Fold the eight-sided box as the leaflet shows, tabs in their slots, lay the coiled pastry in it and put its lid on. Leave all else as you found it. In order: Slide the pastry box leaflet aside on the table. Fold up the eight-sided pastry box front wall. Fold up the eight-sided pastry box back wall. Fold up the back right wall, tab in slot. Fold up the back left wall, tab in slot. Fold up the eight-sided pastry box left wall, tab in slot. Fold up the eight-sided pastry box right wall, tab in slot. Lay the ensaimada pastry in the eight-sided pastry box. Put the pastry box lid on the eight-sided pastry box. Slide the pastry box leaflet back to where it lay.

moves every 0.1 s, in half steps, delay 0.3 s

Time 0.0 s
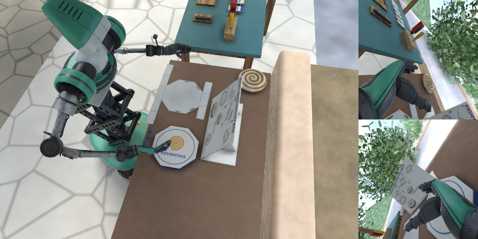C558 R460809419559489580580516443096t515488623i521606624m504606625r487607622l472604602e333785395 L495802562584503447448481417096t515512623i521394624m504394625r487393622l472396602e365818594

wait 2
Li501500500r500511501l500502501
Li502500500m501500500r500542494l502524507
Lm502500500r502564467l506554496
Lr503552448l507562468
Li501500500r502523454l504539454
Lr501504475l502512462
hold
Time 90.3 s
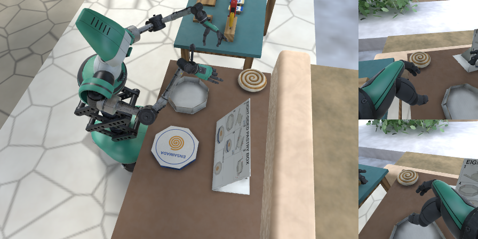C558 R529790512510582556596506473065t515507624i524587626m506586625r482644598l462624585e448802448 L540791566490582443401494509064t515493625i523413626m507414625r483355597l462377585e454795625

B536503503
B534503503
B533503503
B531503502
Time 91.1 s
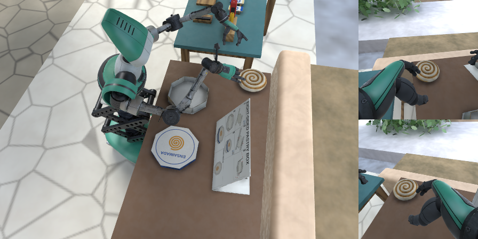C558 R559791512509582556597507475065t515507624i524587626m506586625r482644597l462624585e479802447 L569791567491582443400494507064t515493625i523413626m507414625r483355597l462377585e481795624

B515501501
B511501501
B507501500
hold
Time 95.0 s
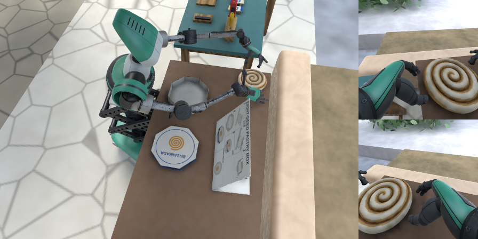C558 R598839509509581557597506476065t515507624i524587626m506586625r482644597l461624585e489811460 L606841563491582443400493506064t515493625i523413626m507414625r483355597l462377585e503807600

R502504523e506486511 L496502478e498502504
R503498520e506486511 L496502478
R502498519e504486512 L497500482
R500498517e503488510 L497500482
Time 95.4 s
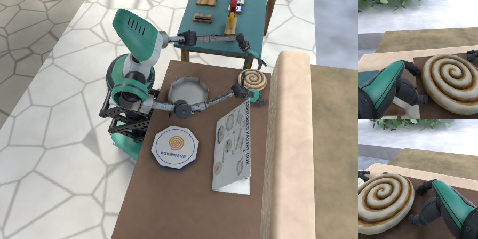C558 R598843512509581557597506476065t515507624i524587626m506586625r482644597l461624585e490809462 L606845560491582443400493506064t515493625i523413626m507414625r483355597l462377585e502809600

R500498517e504490509 L497500482t502500500
Lt503501500
Rt504500500 L498502487i502502500
hold
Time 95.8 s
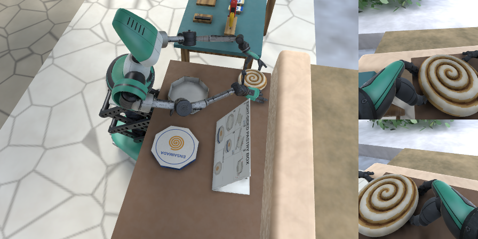C558 R599844514509582557597506475066t512506624i522588625m506586625r482644597l461624585e490807464 L606844558491582443400493505065t512493625i522412626m507414625r483355597l462377585e502809600

Lt504500500
L497500490
R500496510 L497498490
R499492508 L497494490
R499480508e505486494 L498484491
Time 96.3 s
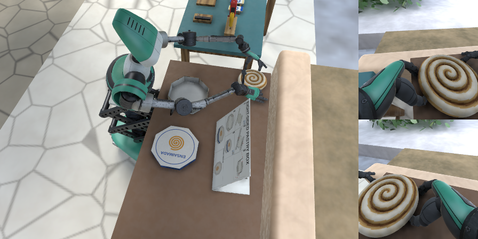C558 R599844515510582557597506475066t512506624i522588625m506586625r482644597l461624585e490807464 L606845557492582443400493505065t512493624i522413626m507414625r483355597l462377585e502809600

R499468508e506476488 L497470492
R498452507e506472488 L497452492
R496442508e506474491 L495442494
R489440508 L491440494
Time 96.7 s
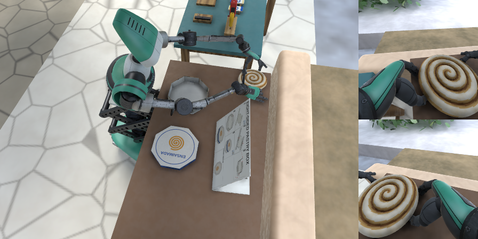C558 R599841515509582557597506475066t512506624i522587625m506586625r482644597l461624585e491804462 L606842557491582443400493505065t512493624i522413626m507413625r483355597l462377585e502808601

R480442510 L480444497
R458452514 L457450500
R435462517 L434462505
R419472519500498500500 L420470507
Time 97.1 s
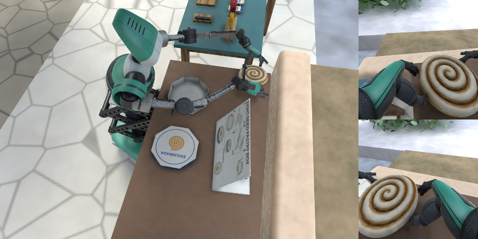C558 R597829515510582557597506475065t512506624i523587625m506586625r482644597l461624585e492801458 L604830557491582443400493506064t513493624i522413626m507413625r483355597l462377585e502805604

R419476519e481518444 L418476507
R436484515e486512461 L435484504
R457488512e491514484 L458488501e474494532
R479494508e495512496 L479494498
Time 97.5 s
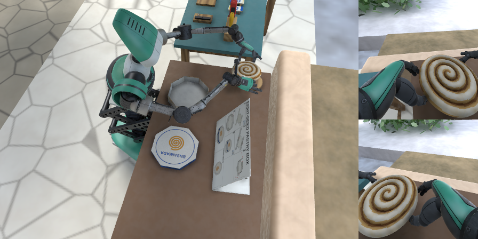C558 R583823518510582557597505475065t513507624i523587625m506586625r482644597l461624585e488806446 L589824559492582443400494505064t513493624i522413626m507413625r483355597l462377585e492807618

Re498506501
hold
hold
hold
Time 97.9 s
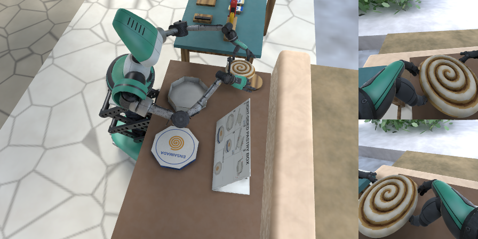C558 R577822519510582557597506475065t513507624i523587625m506586625r482644597l461624585e487808443 L583823560491582443400493506064t513493624i522414626m507413625r483355597l462377585e489806623

B494501499
B482502498
B470503496
B459504494
R491490504 B449506493
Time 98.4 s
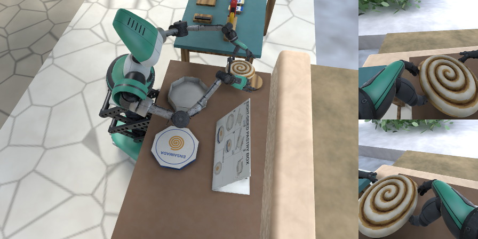C558 R576823519509582557597507475065t513507624i523587625m506586625r482644597l461624585e483808444 L582824560490582443400492506064t513493624i522414626m507413625r483355597l462377585e486807623

B442507492
B439507492
B437507492
B437507491
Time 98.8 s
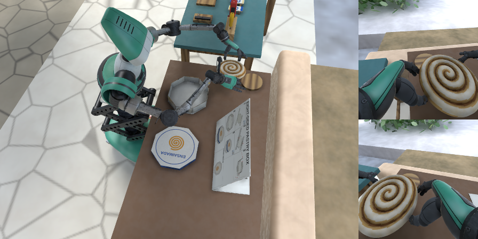C558 R557822521510582557596506474065t513507624i523587625m506586625r482644597l461624585e462808448 L564823562489582443401493508064t513493624i522414626m507413625r483355597l462377585e467806627

B440507491
B446506493
B455505494
B465504495
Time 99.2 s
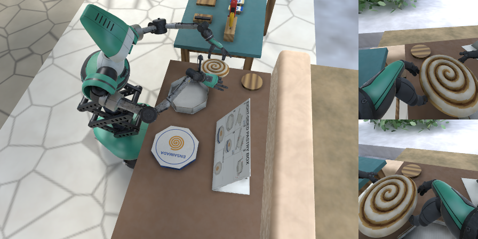C558 R530822525512582556596506471065t513507624i523587625m506586625r482644597l461624585e434808454 L538823565488582443401493511064t514493624i522414626m507413625r483355597l462377585e444806633

B477503497
B490501499
hold
hold
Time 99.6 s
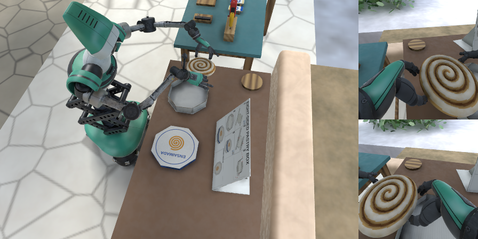C558 R512822528513582556595506469065t513507624i523587625m506586625r482644597l461624585e418808458 L521823568487582444401493512064t514493624i523414626m507413625r483355597l462377585e431807637

hold
hold
hold
hold
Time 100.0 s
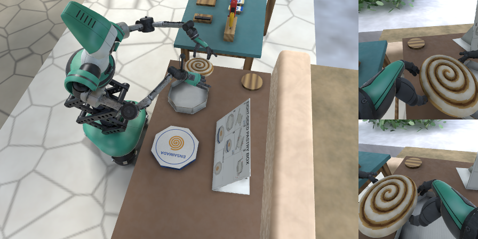C558 R512823528513582556595506469065t513507624i523587625m506586625r482644597l461624585e417808458 L521824568487582444401492512064t514493624i523414626m507413625r483355597l462377585e430807637

hold
R494498492 L495498486
R487500480 L486498475
R479502458 L477502452
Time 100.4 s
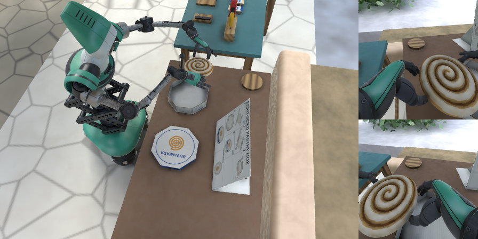C558 R512822528513582556595506469065t513507624i523587625m506586625r482644597l461624585e417808458 L520823568487582444401493512064t514493624i523414626m507413625r483355597l462377585e430806637

R471506442 L469506436
R465508431 L465508426
R463508428 L464508422
R463508428e453506440 L464508422499500498500
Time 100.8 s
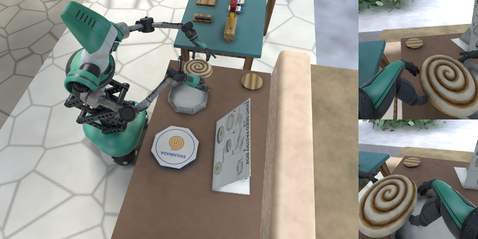C558 R509823521513582556595506469065t513507624i523587625m506586625r482644597l461624585e413810451 L517824561487582444401493512064t514493624i523414626m507413625r483355597l462377585e431808636

R464508429 L462508423
R465508431500498500500 L463506425
R466508435 L467506430
R476504451 L475504446
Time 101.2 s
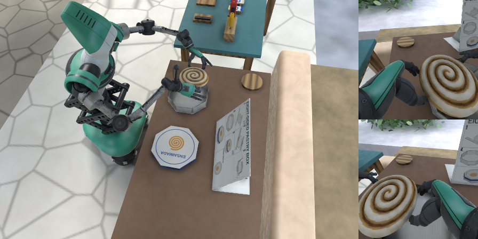C558 R502825506513582556595506469065t513507624i523587625m506586625r482644597l461624585e403813438 L510827546487582444401493512064t514493624i523414626m507413625r483355597l462377585e432811632

R483502470 L482500463
R492498489 L491500482
R496498498
hold
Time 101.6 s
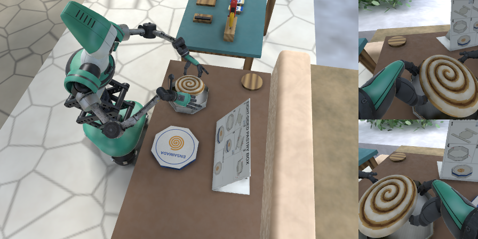C558 R496827493513582556595506470065t514507624i523587625m506586625r482644597l461624585e395813431 L504828533487582444401493512064t514493624i523414626m507413625r483355597l462377585e434813627

hold
R497508502498500501500 L498506497502500499500e501496502
R494518502496500501500 L496516495504500499500
R492526503490500503500 L495524494510500497500
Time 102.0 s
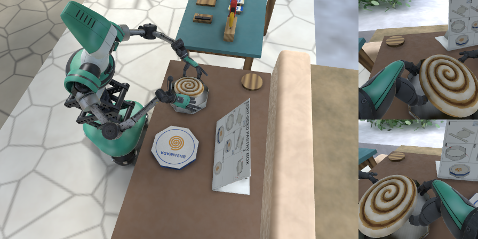C558 R495827492513582556595506470065t514507624i523587625m506586625r482644597l461624585e395813431 L504829532487582444401493512064t514493624i523414626m507413625r483355597l462377585e434813627

R495530504484500502500 L495530494515502496500
R498528504478500504500 L496528495521502494500
R498526507474500505500 L498524497528500494500
R499522506472500506500 L499522496528500494500
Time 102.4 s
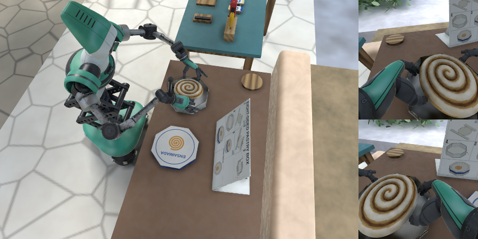C558 R494833491512586550595505469065t513506624i523587625m506586625r482644597l461624585e395814431 L503834531488586450401494512064t514493624i523414626m507413625r483355597l462377585e435813626

R500522503472498506500 L499520496527500492500
R500520503476498505500 L498520497522500493500
R500518503482500503500 L499518498519500496500
R498516501487500502500e511494504 L499516498513500498500
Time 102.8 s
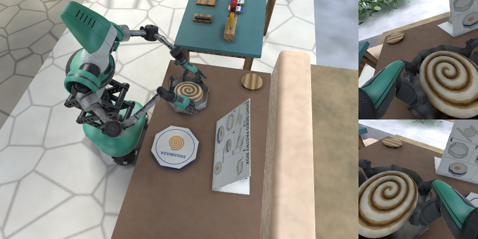C558 R494839491507594532595503468065t514506624i523587625m506586625r482644597l461624585e399813435 L503840532492594467401496511065t514493624i523414626m507413625r483355597l462377585e438813622

R498516501491500502500e507494502 L499514498509500498500
R498512501494500502500 L500512500506500498500
R500506503496500501500 L500506500
L500506500503500500500
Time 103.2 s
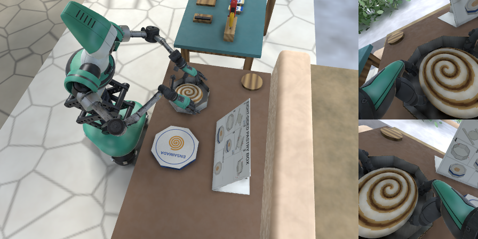C558 R494844491505597522595502468066t514506624i524587625m506586625r482644597l461624585e401812436 L503845532494597478401497511065t515493624i523414626m507413625r483355597l462377585e439813619

R500504500 L500506500
hold
hold
R498502497497500502500 L500504503503500500500
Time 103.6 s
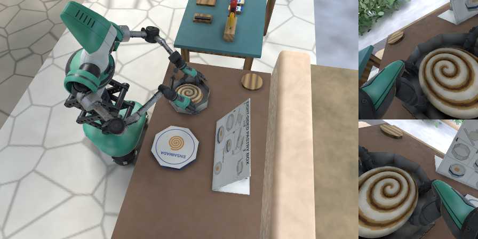C558 R494844491505598520595501468066t514506624i524587625m507587625r482644597l461624585e401812437 L503845532496598480401498511064t515494624i523414626m507414625r483355597l462377585e439813618

R498500494494500502500 L500502507506500501500
R498494491494500502500 L503496510507500500500
R498486491494500502500 L503488510506500501500
R498470491 L502472509
R498456494503500500500 L500458507498498501500
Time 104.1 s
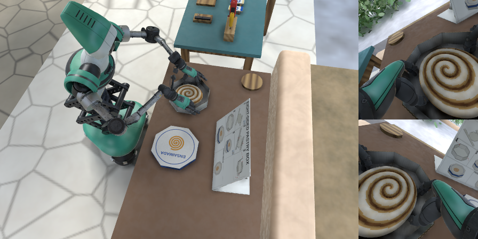C558 R494844490505598517595501468066t515506624i524587626m507586625r482644597l461624585e402812436 L503845533496598482401498512065t515494624i523414626m507414625r483355597l462377585e439812618

R497444490509500498500 L502446509491500502500e504478512
R496438485515500496500 L504436515485500504500e498476521
R494428479524500495500 L504426522476500505500e492482529
R495424476530500493500 L505426524470500507500e488486531
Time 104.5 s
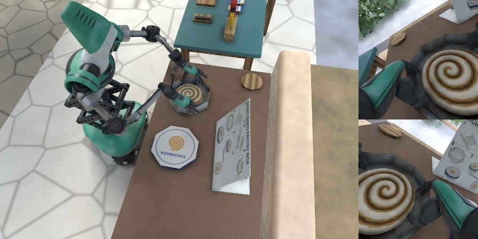C558 R493837489504598517595502468066t515506624i524587626m506586625r482644597l461624585e402809435 L503839534496598483401497511065t516493624i523414626m507414625r483355597l462377585e440809619

R495452484522500496500 L503454518479500506500
L502482506
hold
hold
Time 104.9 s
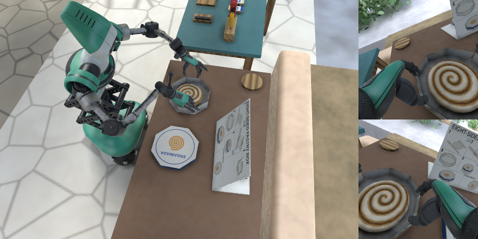C558 R492822485508594534595503469066t515506624i524587626m506586625r482644597l461624585e398806430 L504824538492594466401496511065t516493624i523414626m507414625r483355597l462377585e438806625

hold
hold
L498500501
R498500501
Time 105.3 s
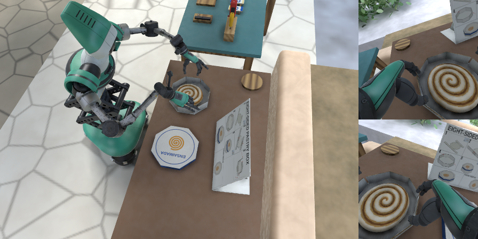C558 R492822485508593536595504469066t515506624i524587626m506586625r482644597l461624585e398806430 L504823538491593465401495512065t516493624i523414626m507414625r483355597l462377585e438806625

hold
hold
hold
R496506495501502502500t500501501r502451523l508458520 L502508496500502503500t499500500r502550523l508541520
R490512487505506504500r506407506l516423503 L507514490499506506500r506593506l515577503
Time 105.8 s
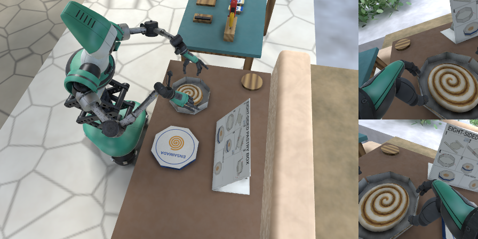C558 R492822485508593535595504469066t515506624i524587626m506586625r482644597l461624585e398807430 L504823538491593465401495512065t516493624i523414626m507414625r483355597l462377585e438806625

R476510471514512505500r508404464l516423471 L514512472496512508500r507597463l515577471
R463502450518518504500l508456459 L521500454493520508500l511545460
R451490434520524500500l502489471 L524486442490524507500r502515465
R445482424519526498500l501499493 L523474438489526506500l500501494
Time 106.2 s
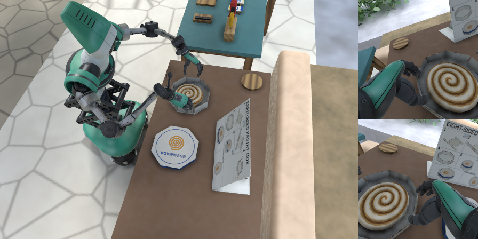C558 R490823482508592540593507464065t515507625i524587626m506586625r488555604l477550590e395808428 L506825536486592464402492516065t515494624i523414626m507414625r488445604l476451590e440807622

R442478423515526496500r500500496l501500496e414478452 L520470437488526504500r500500498l500500498
R442478423512526496500r500500497 L517472440488524504500r500500498l500500498
R442476426508524494500l500500498 L512474443487524502500r500500498
R442474426502524493500 L509474443487522502500r500500498l500500498
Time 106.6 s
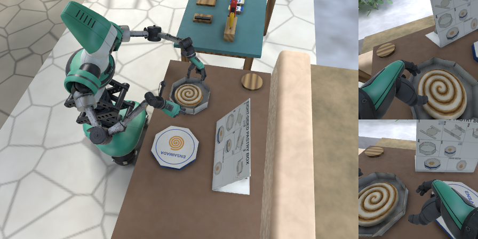C558 R479820467518585549585512449065t515507625i524587626m506586625r490540569l479539561e378806418 L510821522474588461407489536065t515493624i523414626m507414625r490460569l479461564e445805609

R441474432500524493500 L506476445487520502500r500500498
R444474439500522493500 L504478449487518500500l500500498
R459480456499516496500 L502486463492514499500
R474486472498510497500 L500492477494508499500l500500499
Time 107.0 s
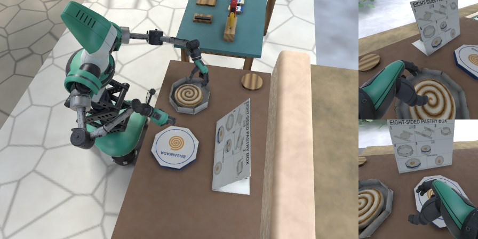C558 R467815451532582547574509434065t515507625i524587626m506586625r490540566l479539559e357797411 L513815510465584458415490552065t515494624i523414626m507414625r490460567l479461561e448801595

R489494488 L500496490
R496496498
hold
hold
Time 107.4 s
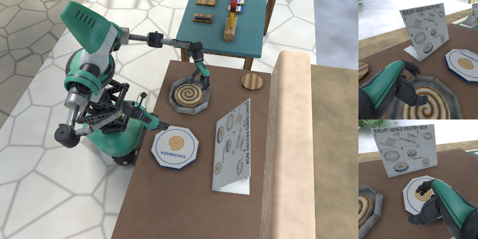C558 R461812444538582543569506428065t515507625i524587626m506586625r490540566l479539559e347788411 L513813504462582457419493558065t515494624i523414626m507414625r490460566l478461560e449799589

B500500499
B504498490
B512495474
B520491457
B526488445
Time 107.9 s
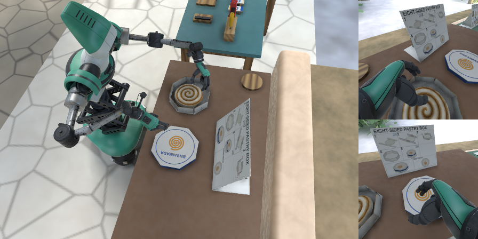C558 R460812444538582543569506427065t515507625i524587626m506586625r490540566l479539559e346788410 L513813503462582457419494558065t515494624i523414626m507414625r490460566l478461560e450799588

B529487439
B528487440
B523489448
B517492462
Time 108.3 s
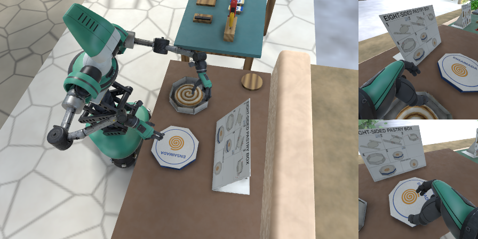C558 R454812422543582537558506419065t515507625i524587626m506586625r490540566l479539559e334788404 L514813474457582462428494569065t515494624i523414626m507414625r490460566l478461560e464799564

L498496504 B509496479
hold
hold
hold
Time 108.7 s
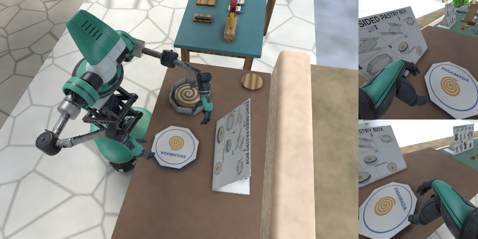C558 R444812401548582531546507412065t515507625i524587626m506586625r490540566l479539559e325788401 L510813444452582469438493578065t515494624i523414626m507414625r490460566l478461560e472799544

hold
R500508497 L500510497
R502516499 L500520500
R502534499 L500536500
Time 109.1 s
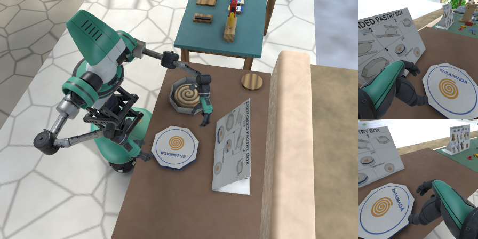C558 R443812401548582531546506411065t515507625i524587626m506586625r490540566l479539559e325788401 L510813444452582469438494579065t515494624i523414626m507414625r490460566l478461560e472799544

R503550498 L502550499
R502560499 L500558497
R499560498 L502558499498502501500
R496546501 L500544500
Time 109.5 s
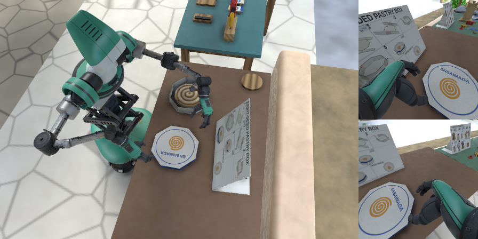C558 R444817401548582531546506411065t515507625i524587626m506586625r490540566l479539559e324788401 L510819444452582469438494578065t515494624i523414626m507414625r490460566l478461560e472803544

R497528502 L500526500500500500500
R498512501 L498510501
L498504501
hold
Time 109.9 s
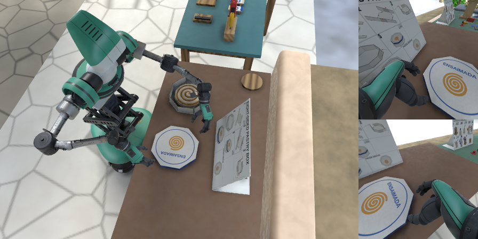C558 R444829401548582531546506411065t515507625i524587626m506586625r490540566l479539559e323789401 L511830444451581469439494579065t515494624i523414626m507414625r490460566l478461560e470807544

hold
R498500501
hold
L500498500
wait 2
R503512498 L501512494
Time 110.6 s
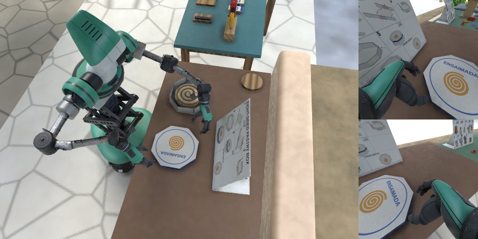C558 R444830401548582531546506411065t515507625i524587626m506586625r490540566l479539559e323789401 L511831444451582469439494579065t515494624i523414626m507414625r490460566l478461560e470807545

R508528494 L501528492
R510542493 L500542490
R509546496 L500546490
R506542498499500498500 L498542494
R504536502 L495536496
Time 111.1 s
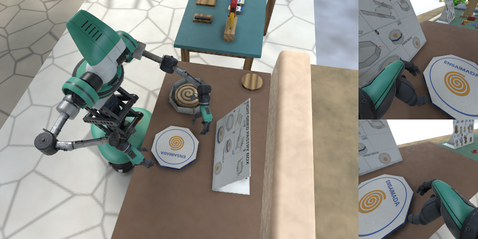C558 R445834400548582531546506411065t515507625i524587626m506586625r490540566l479539559e325791401 L511835443451582469439493579065t515494624i523414626m507414625r490460566l478461560e469809543

R506524505 L492524496
R512514509 L490514493
R513506510 L488506491
R512500509 L487502492
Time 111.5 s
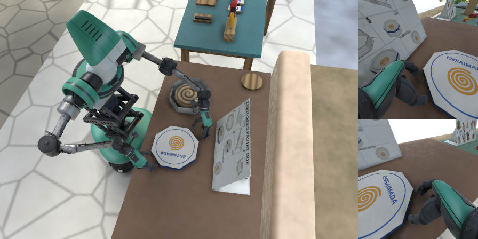C558 R446842400549582531546506411065t515507625i524587626m506586625r490540566l479539559e326795401 L510843441451582469439493579065t515494624i523414626m507414625r490460566l478461560e468812542

R510498507 L488500494
R508498504 L491500494
R506500505t501502500i501499500m500499500r500500499 Lt502500500i501500500
Rt502507500i501497500m500496500r500500497l500500498
